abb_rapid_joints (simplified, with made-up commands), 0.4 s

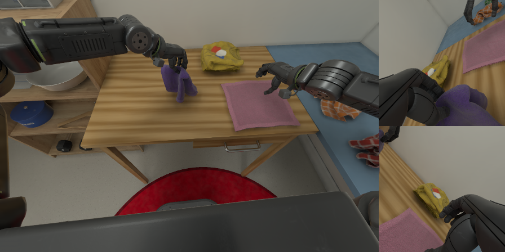R joints 76 88 -81 129 46 -40 50, 498 -304 911, 34 7 -94, 92 18 35, 55, tips 13 5 104, 17 73 105, 4 73 105, -10 73 102, -23 74 92. L joints 105 27 -109 89 100 -32 4, 584 -20 921, 9 -14 -99, -54 82 -17, 6, tips 10 -32 103, 17 -52 106, 3 -51 106, -11 -46 103, -23 -45 92. Torso joints 604. Base. Head -6 57. Camera 123 -8 1264, 54 -5 -84, -10 -100 0
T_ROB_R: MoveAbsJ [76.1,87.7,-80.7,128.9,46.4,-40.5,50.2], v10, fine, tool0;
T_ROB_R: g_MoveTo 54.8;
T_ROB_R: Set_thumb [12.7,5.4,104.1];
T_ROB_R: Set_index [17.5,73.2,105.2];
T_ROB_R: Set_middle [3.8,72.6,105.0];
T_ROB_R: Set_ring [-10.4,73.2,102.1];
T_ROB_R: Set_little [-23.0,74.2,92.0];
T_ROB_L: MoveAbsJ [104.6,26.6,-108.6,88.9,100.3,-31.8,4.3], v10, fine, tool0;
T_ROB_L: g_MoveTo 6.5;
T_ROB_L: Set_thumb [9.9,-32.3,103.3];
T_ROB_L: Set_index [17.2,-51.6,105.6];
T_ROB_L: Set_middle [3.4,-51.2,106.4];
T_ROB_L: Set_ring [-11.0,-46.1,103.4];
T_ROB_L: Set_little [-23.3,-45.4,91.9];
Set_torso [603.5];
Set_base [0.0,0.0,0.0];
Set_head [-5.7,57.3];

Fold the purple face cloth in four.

T_ROB_R: MoveAbsJ [76.2,87.7,-80.6,128.9,46.7,-40.6,50.1], v10, fine, tool0;
T_ROB_R: g_MoveTo 54.7;
T_ROB_R: Set_thumb [12.8,5.5,104.1];
T_ROB_R: Set_index [17.4,73.3,105.2];
T_ROB_R: Set_middle [3.9,72.8,105.0];
T_ROB_R: Set_ring [-10.4,73.4,102.1];
T_ROB_R: Set_little [-23.1,75.2,92.0];
T_ROB_L: MoveAbsJ [111.1,24.0,-117.2,93.3,81.1,-26.6,36.2], v100, fine, tool0;
T_ROB_L: g_MoveTo 0.0;
T_ROB_L: Set_thumb [14.9,-52.0,94.9];
T_ROB_L: Set_index [17.0,-37.5,100.4];
T_ROB_L: Set_middle [3.8,-42.0,102.1];
T_ROB_L: Set_ring [-10.5,-43.9,102.0];
T_ROB_L: Set_little [-23.2,-44.9,91.9];
Set_torso [602.5];
Set_base [-0.2,0.0,0.0];
Set_head [-5.7,57.2];
